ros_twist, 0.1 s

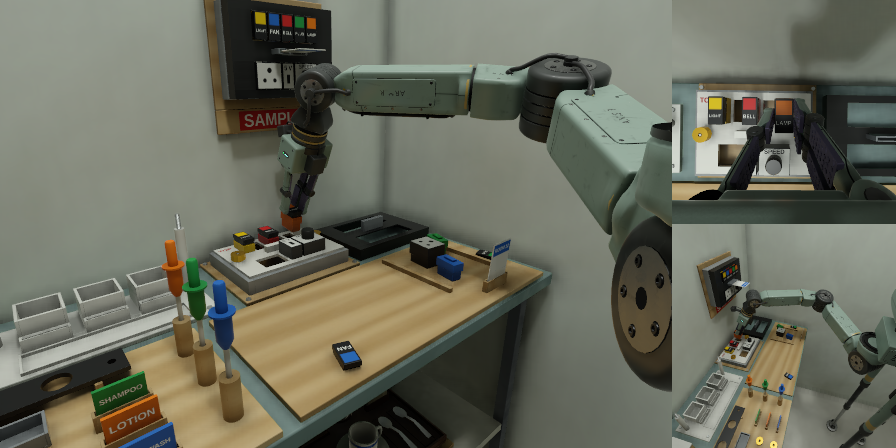R 897 -25 115, 41 5 -91, 13 -99 0, 23. Base. Camera 174 327 343, 80 -50 -32, -54 -84 -1

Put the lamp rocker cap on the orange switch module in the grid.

twist: {linear: {x: 0.013, y: 0.000, z: -0.036}, angular: {x: -0.05, y: 0.27, z: -0.01}}
gripper: {position: 0.015}
cmd_vel: {linear: {x: 0.000, y: 0.000}, angular: {z: 0.00}}
